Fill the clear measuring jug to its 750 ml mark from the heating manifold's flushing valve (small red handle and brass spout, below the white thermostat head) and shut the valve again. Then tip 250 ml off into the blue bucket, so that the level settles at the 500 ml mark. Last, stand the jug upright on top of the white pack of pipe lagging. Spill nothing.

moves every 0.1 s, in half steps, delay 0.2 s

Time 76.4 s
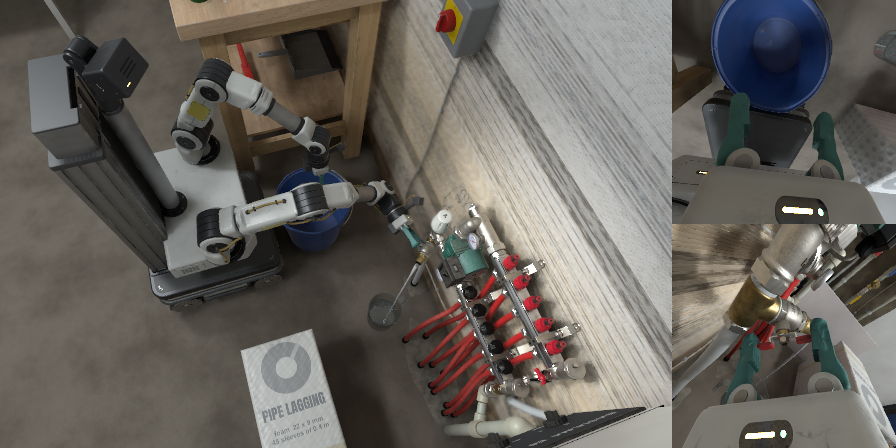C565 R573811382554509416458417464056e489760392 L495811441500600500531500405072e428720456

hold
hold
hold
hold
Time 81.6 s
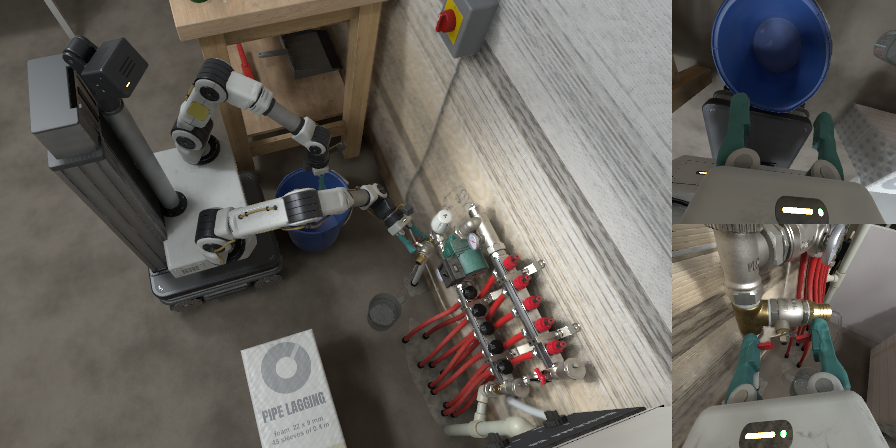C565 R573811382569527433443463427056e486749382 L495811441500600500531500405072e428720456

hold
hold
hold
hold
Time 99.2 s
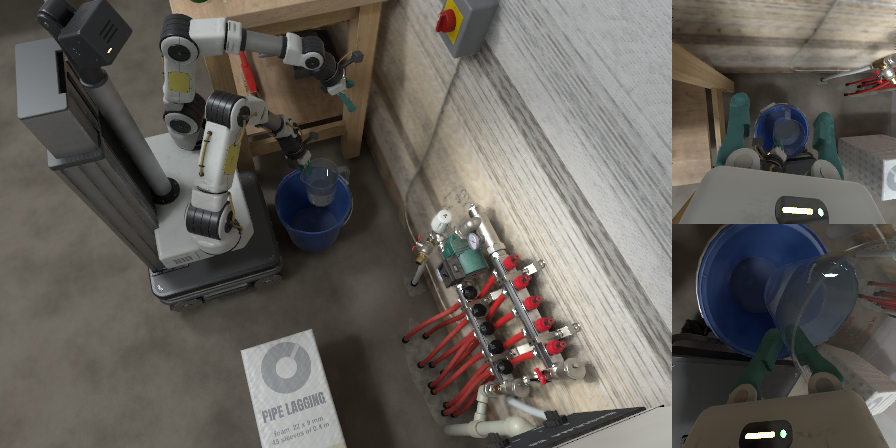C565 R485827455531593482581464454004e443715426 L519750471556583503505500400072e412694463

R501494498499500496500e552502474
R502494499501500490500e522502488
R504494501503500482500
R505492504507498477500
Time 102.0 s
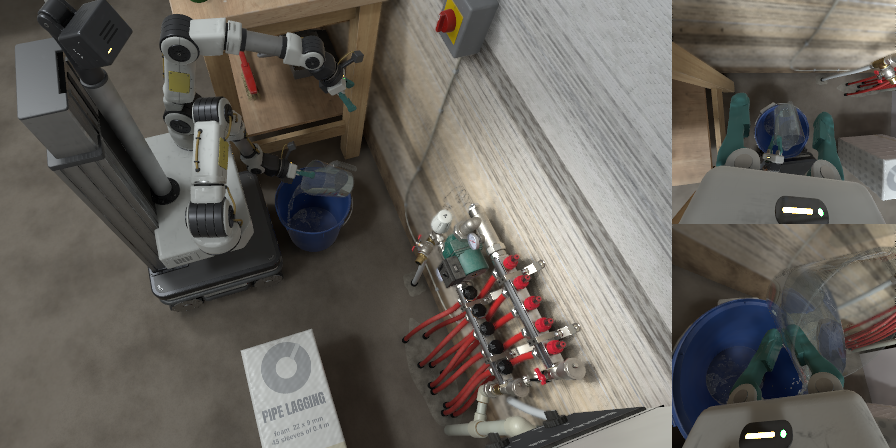C565 R490834457591541502534428439004e425737443 L519750471556583503505500400072e412694463

hold
R498494499
hold
hold
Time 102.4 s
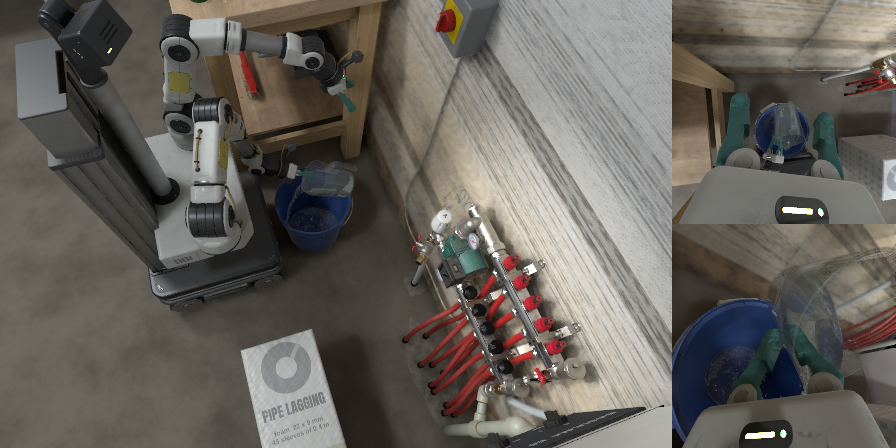C565 R490834457591541502534428439004e425737443 L519750471556583503505500400072e412694463

R499496498500500494500
hold
R500498500500500492500
R500498500500500492500e505508504
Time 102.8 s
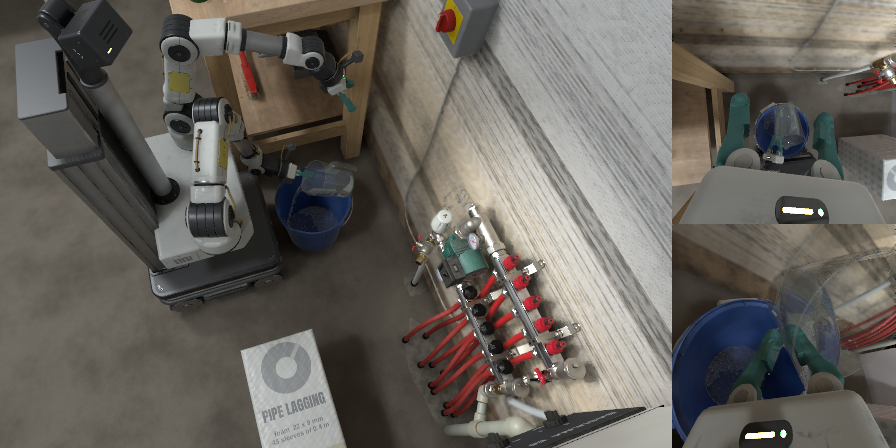C565 R490834456592540503533428439004e424738443 L519750471556583503505500400072e412694463

R498498499500500492500e503506503
hold
R498496499
hold
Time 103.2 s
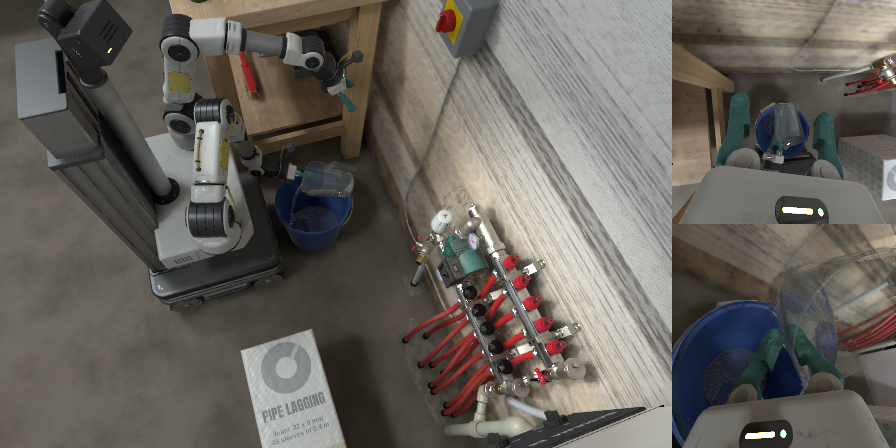C565 R490835457592538503531428438004e425739443 L519750471556583503505500400072e412694463

hold
hold
hold
hold
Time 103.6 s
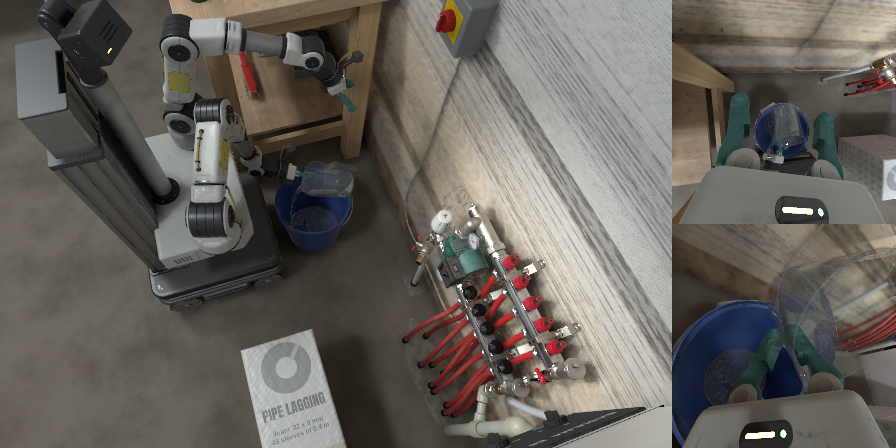C565 R490835457592538503531428438004e425739443 L519750471556583503505500400072e412694463

hold
hold
hold
R500494500499500498500
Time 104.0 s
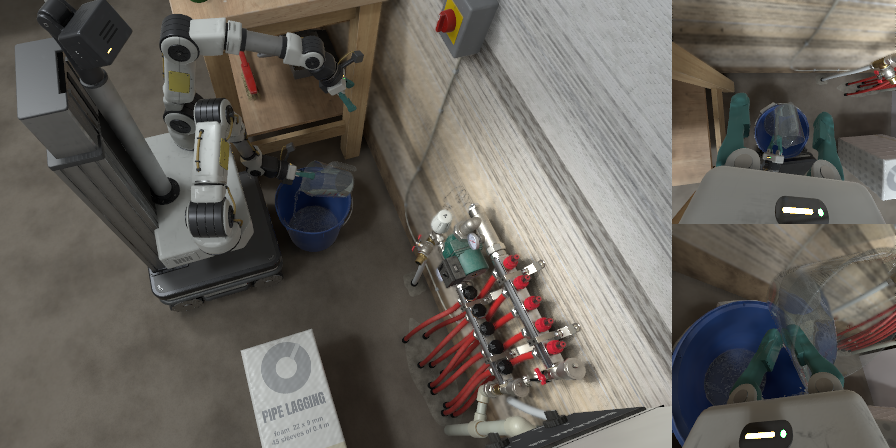C565 R490835457592538503531428438004e425739443 L519750471556583503505500400072e412694463

R500490500498500501500
R499486498496500507500e496478493
R499482498494500515500e489466486
R499480498490500520500e491458483
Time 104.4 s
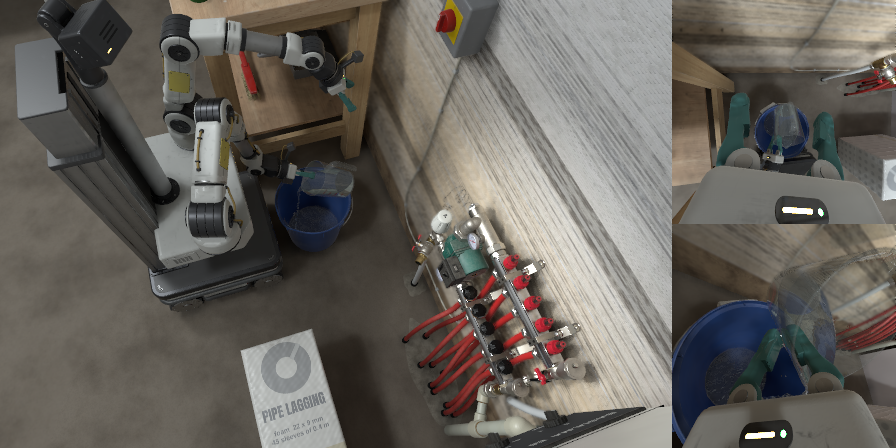C565 R490834457591542502534429439004e426737442 L519750471556583503505500400072e412694463

R499476498488502528500e509446476
R497476497485502531500e526440470
R495476496486502533500e537442465
R494480498487500531500e542452464
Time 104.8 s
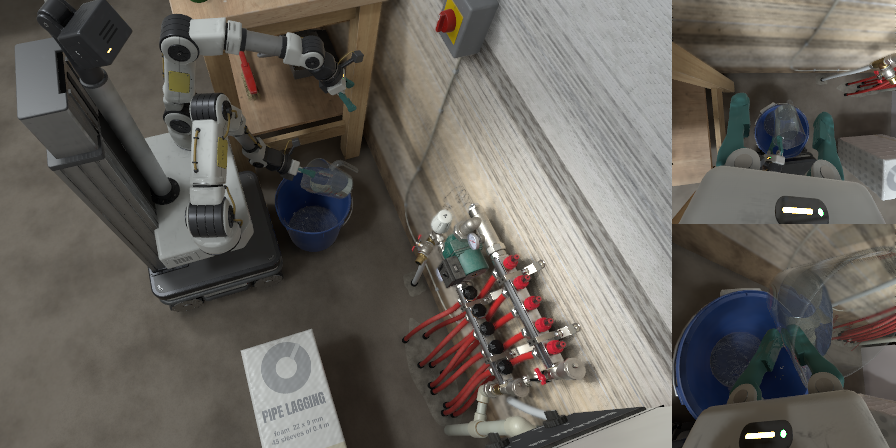C565 R490830456580560498549433444004e428726438 L519749471556583503505500400072e412694463

R492480498487500531500e546458464
R492482498487500531500e548466464
R492484498487500530500e549474467
R492488498487500530500e548482470
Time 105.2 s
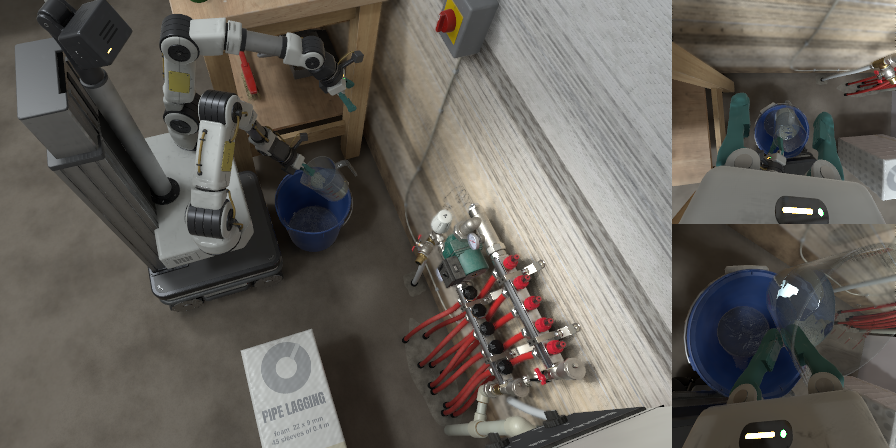C565 R488828456563577492564443449004e437717430 L519750471556583503505500400072e412694463

R490490497488500526500e543490475
R490492499491500524500e538494478
R492494498492500521500e532500484
R494494498493500517500e529502488
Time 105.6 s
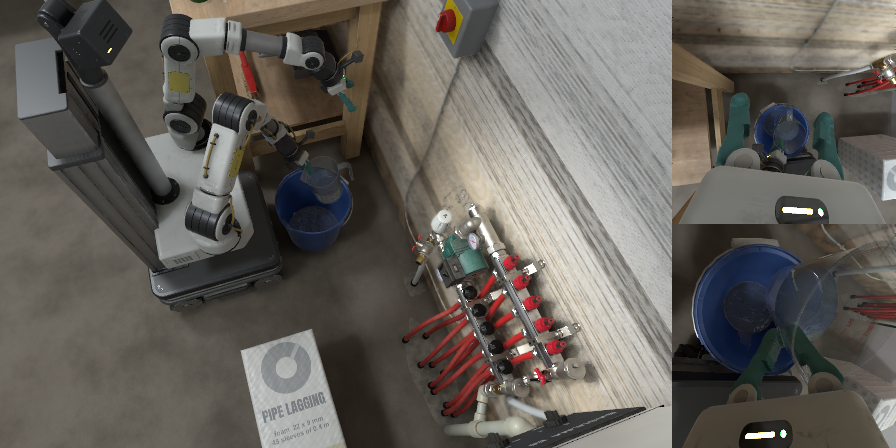C565 R487826455545588486575454453004e446714424 L519750471556583503505500400072e412694463

R493496496492500512500
R492496498492500512500
R494496498495500509500
R496494499496500505500
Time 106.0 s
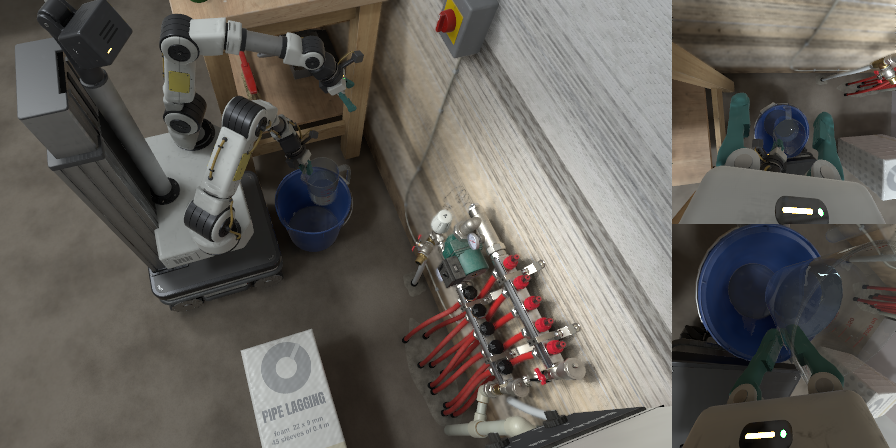C565 R486826455534593482581462454004e452714421 L519750471556583503505500400072e412694463

R498494499
hold
hold
hold
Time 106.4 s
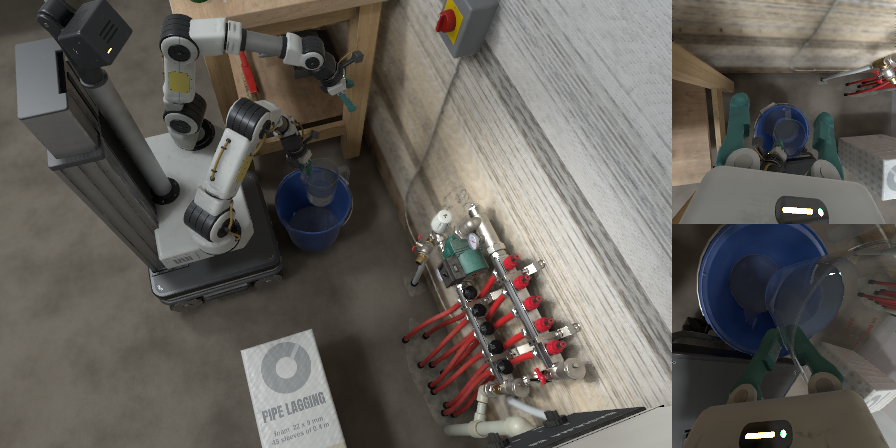C565 R485826455530593481582465455004e453715421 L519750471556583503505500400072e412694463

hold
Re512504495
hold
R500496500500500494500
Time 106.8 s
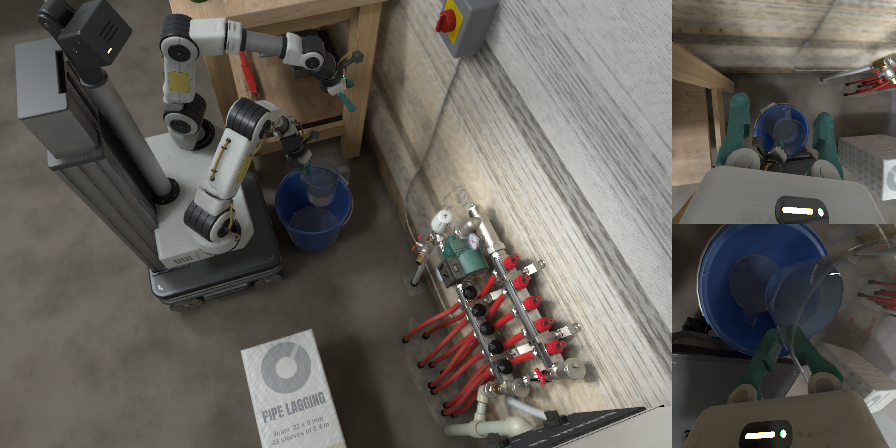C565 R485826455530593481582464455004e454715420 L519750471556583503505500400072e412694463

R502494501503500488500
R506492502506500481500
R507492504507500475500
R508494502507500469500
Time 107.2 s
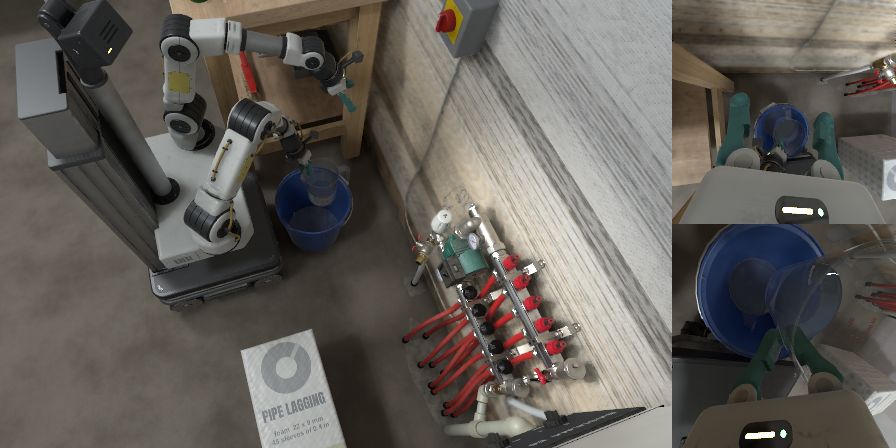C565 R486826455536592484580461454004e453714421 L519750471556583503505500400072e412694463

R508496502508500467500
R508498502510500465500
R508500502510500465500
R506502502511500464500
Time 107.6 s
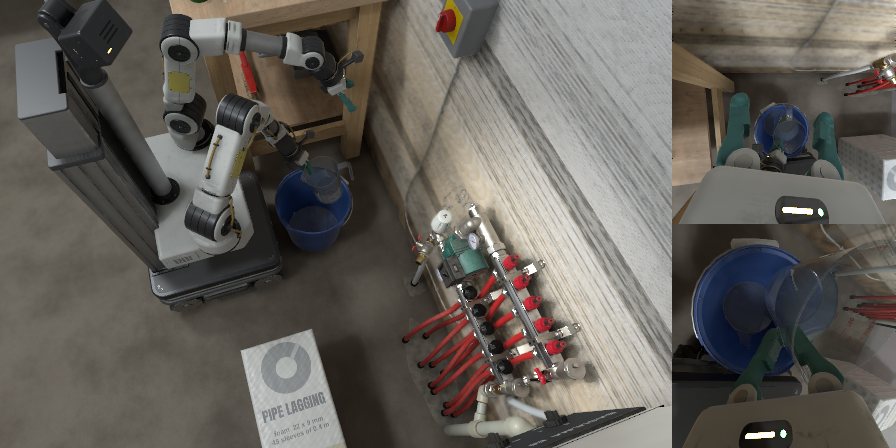C565 R488827456554583489570448451004e445715426 L519750471556583503506500400072e412694463

R506504502511500464500
R504506499511500464500
R504506499510500465500
R502508501510500467500e459542534
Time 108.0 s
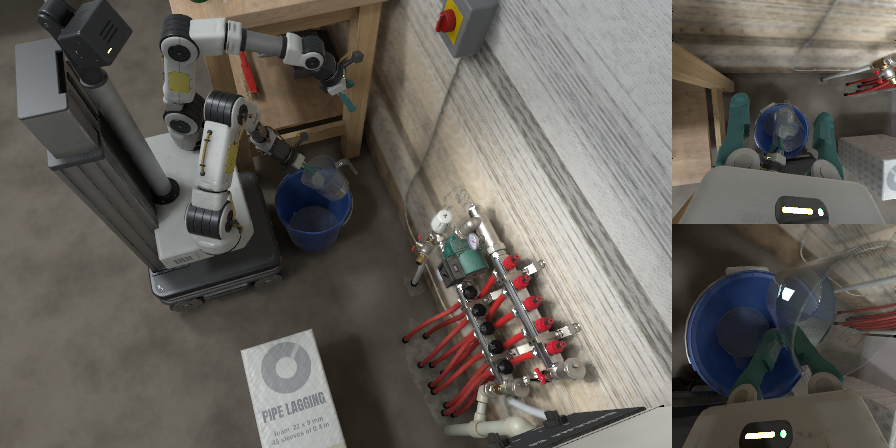C565 R489829456571570496558438447004e436720432 L519750471556583503506500400072e412694463

R502510501510500467500e451546533
R502510501509500469500e442550533
R502508499507500471500e448550528
R501506498506500473500
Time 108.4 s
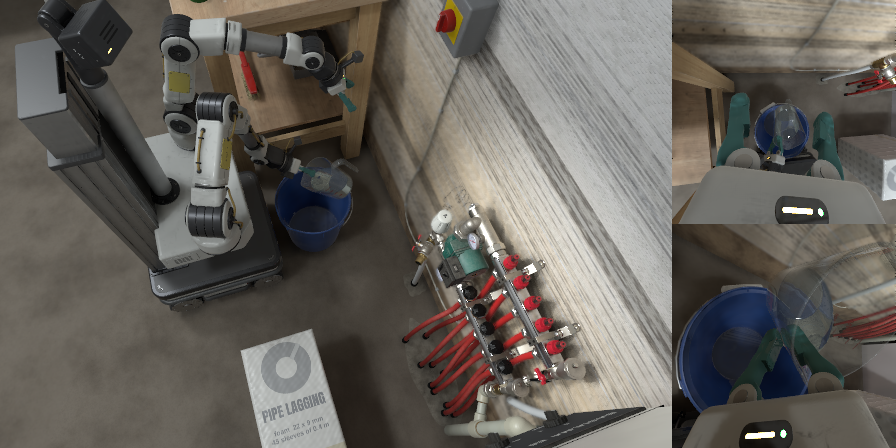C565 R490831457584555500545432442004e428729439 L519750471556583503506500400072e412694463

R501506498505500476500
R498504499505498485500
Re503508503
hold
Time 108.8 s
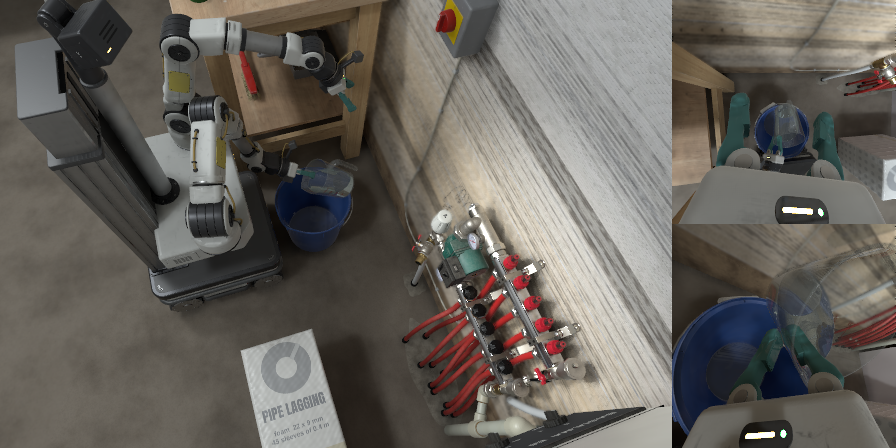C565 R490834457590543502536429440004e422736442 L519750471556583503506500400072e412694463

R500494500499502496500
R501494498
hold
hold
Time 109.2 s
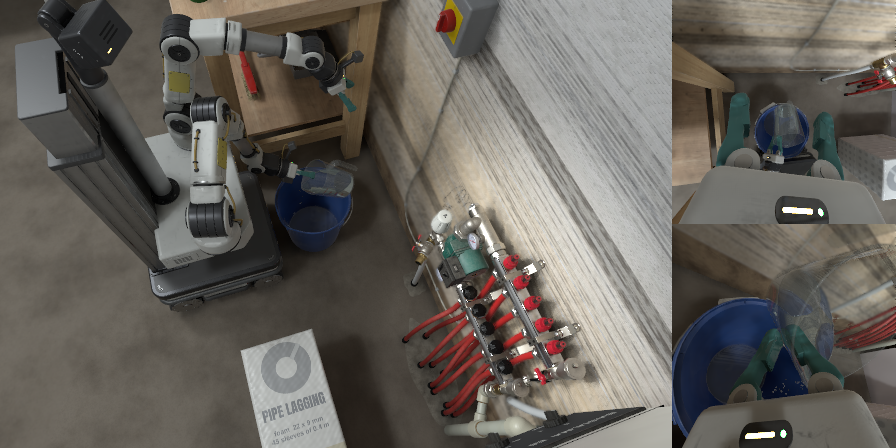C565 R490834457590543502535429439004e424736442 L519750471556583503505500400072e412694463

R498496499500500494500
R498498499500500492500
R498500499500500492500
R500500500500500492500e505506504
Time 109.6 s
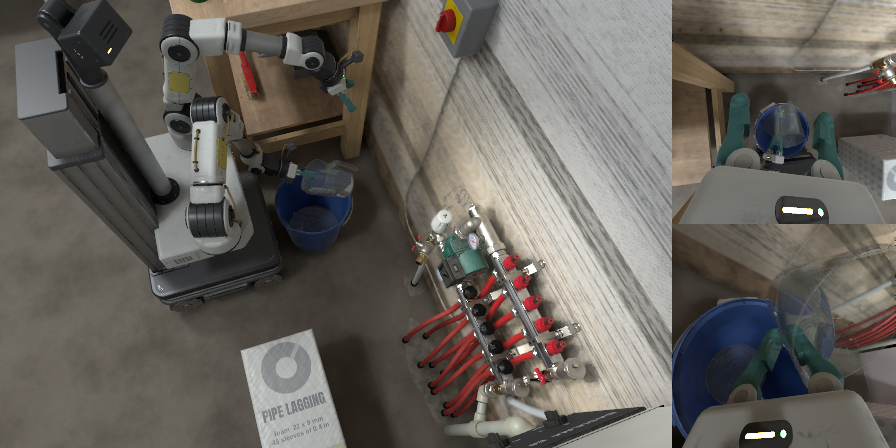C565 R490834457591541502534428439004e423737443 L519750471556583503505500400072e412694463

Re508504502
hold
hold
R499494498
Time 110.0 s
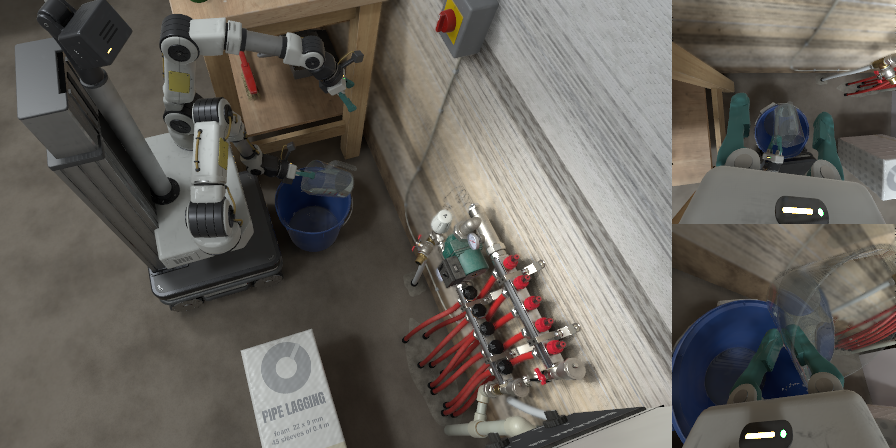C565 R490834457592540502533428439004e424738443 L519750471556583503505500400072e412694463

hold
hold
hold
hold
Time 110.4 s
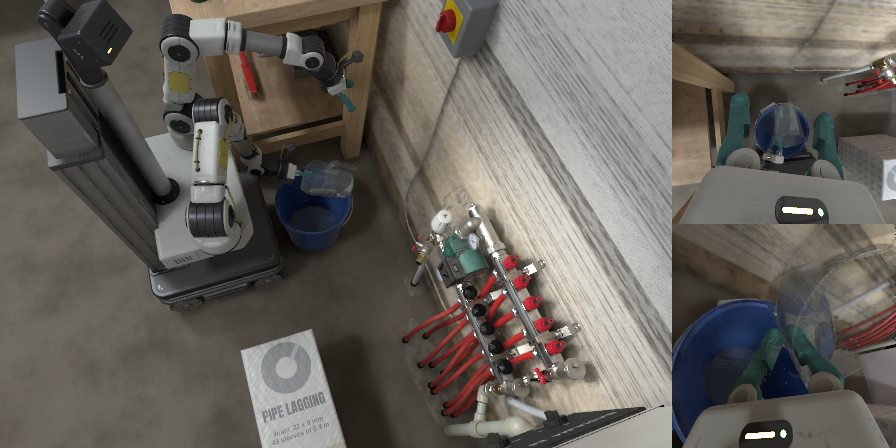C565 R490834457592540502533428439004e424738443 L519750471556583503505500400072e412694463

hold
hold
hold
hold
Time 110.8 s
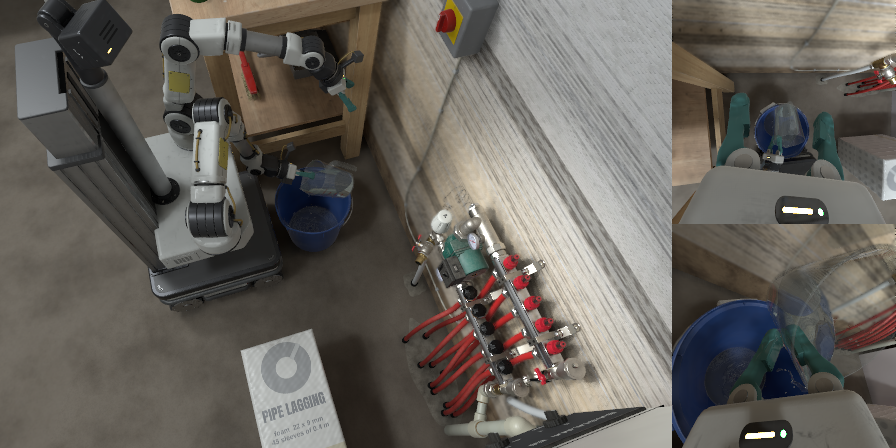C565 R490834457592540502533428439004e424738443 L519750471556583503505500400072e412694463

R501492498498500501500e497490497
R501488498496500507500e496478493
R500482500494500515500e491464487
R498478499490500520500e493456481
